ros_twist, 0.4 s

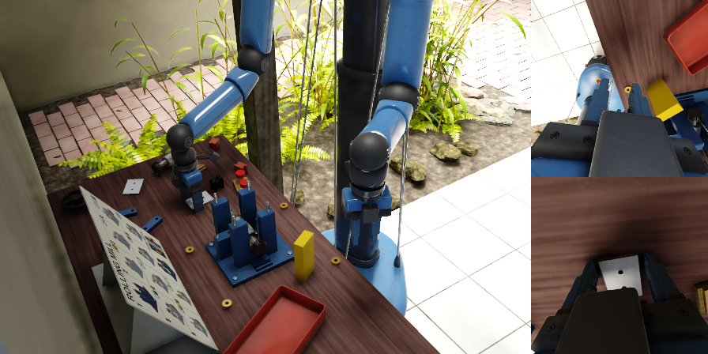R 438 -257 813, 0 0 -100, -30 -95 0, 68. L 458 317 981, 0 0 -100, 64 -77 0, 30. Base. Camera 1221 696 1778, -61 -52 -60, -60 79 -7

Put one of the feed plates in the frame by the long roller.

right_twist: {linear: {x: 0.000, y: 0.000, z: -0.001}, angular: {x: 0.00, y: 0.00, z: 0.00}}
right_gripper: {position: 0.028}
left_twist: {linear: {x: 0.000, y: 0.000, z: 0.000}, angular: {x: 0.00, y: 0.00, z: 0.00}}
left_gripper: {position: 0.030}
cmd_vel: {linear: {x: 0.000, y: 0.000}, angular: {z: 0.000}}
